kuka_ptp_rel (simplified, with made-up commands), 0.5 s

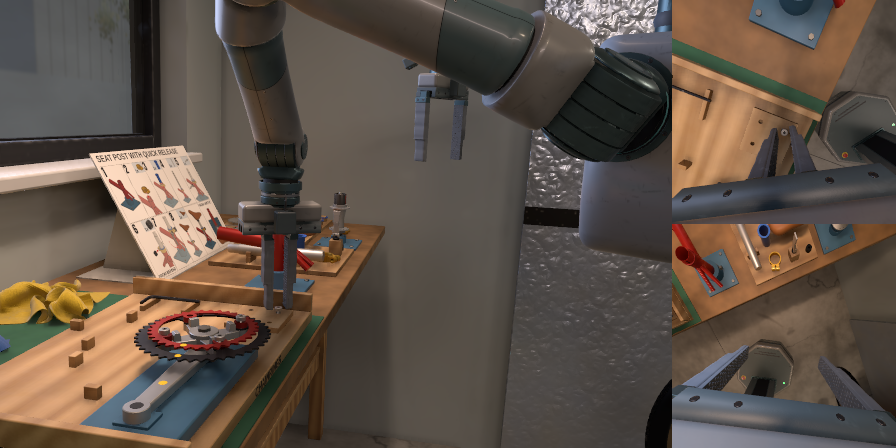R joints 111 32 -91 113 -70 92 -99, 510 -113 1087, 0 0 -100, 0 -100 0, 128. L joints -56 137 27 117 98 -46 29, 520 333 852, 0 0 -100, -47 -88 0, 21. Torso joints 670. Camera -173 958 1158, 66 -73 -18, -73 -68 4

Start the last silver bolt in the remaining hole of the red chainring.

L: PTP_REL {A1 -0.27, A2 0.02, A3 -0.06, A4 -0.17, A5 -0.19, A6 0.22, A7 0.00}
L: GRIP(0.1)
